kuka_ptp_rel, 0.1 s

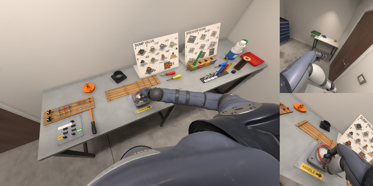R joints 20 48 -57 116 12 -65 64, 440 -189 966, -3 4 -100, 100 1 -3, 3, tips 14 37 124, 24 54 125, 6 55 125, -10 43 56, -22 41 51. L joints -2 139 22 138 -97 103 14, 398 404 1462, 74 40 -54, 48 -88 0, 96, tips 15 12 123, 21 -106 124, 4 -106 125, -13 -107 122, -28 -104 102. Torso joints 918. Base. Head -22 57. Camera 115 -27 1615, 50 -21 -84, -38 -92 0

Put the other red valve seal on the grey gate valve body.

R: PTP_REL {A1 -0.30, A2 -0.18, A3 -0.09, A4 -0.71, A5 -0.34, A6 0.94, A7 0.05}
R: GRIP(0.0)
L: PTP_REL {A1 -0.04, A2 -0.01, A3 -0.03, A4 -0.03, A5 -0.05, A6 -0.03, A7 -0.02}
